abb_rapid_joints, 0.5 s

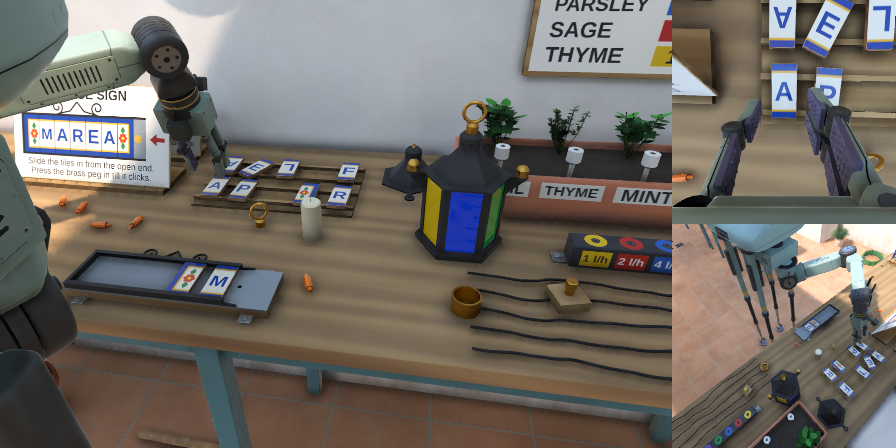R joints -60 101 79 112 93 84 -52, 756 17 84, 35 1 -94, -4 -100 -3, 47. Torso joints 618. Base. Camera -25 -342 482, 82 12 -55, 13 -99 -3
MoveAbsJ [-59.5,100.9,79.5,112.5,93.1,83.8,-52.3], vmax, fine, tool0;
g_MoveTo 47.2;
Set_torso [618.4];
Set_base [0.0,0.0,0.0];

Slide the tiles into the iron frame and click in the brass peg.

MoveAbsJ [-48.0,99.6,84.8,91.2,81.7,93.6,-41.8], vmax, fine, tool0;
Set_base [-0.1,-0.1,0.0];
